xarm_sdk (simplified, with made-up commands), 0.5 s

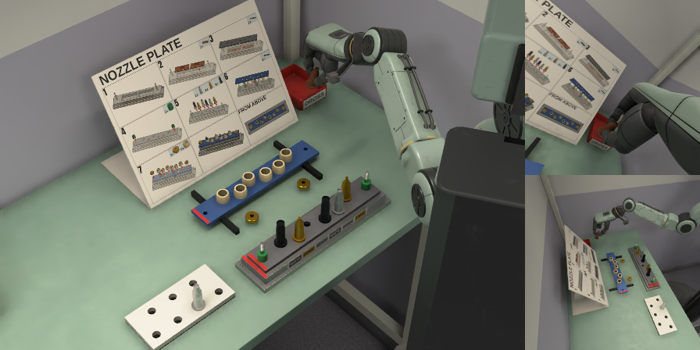R 659 431 153, 22 25 -94, 60 73 34, 5, tips 22 37 148, 23 68 150, 8 54 76, -13 52 67. Base. Camera -728 100 1235, 68 22 -70, 30 -96 -2
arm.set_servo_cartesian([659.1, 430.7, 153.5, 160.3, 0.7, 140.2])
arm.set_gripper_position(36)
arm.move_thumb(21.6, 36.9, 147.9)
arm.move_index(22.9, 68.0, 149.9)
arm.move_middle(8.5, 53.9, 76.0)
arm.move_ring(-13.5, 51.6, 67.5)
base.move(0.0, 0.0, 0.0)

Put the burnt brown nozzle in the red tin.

arm.set_servo_cartesian([750.1, 485.6, 158.7, 153.6, 0.2, 137.9])
arm.set_gripper_position(0)
arm.move_thumb(23.9, 53.9, 142.8)
arm.move_index(25.0, 51.3, 143.5)
arm.move_middle(8.5, 53.9, 75.9)
arm.move_ring(-13.5, 51.7, 67.5)
base.move(-0.1, 0.0, 0.0)
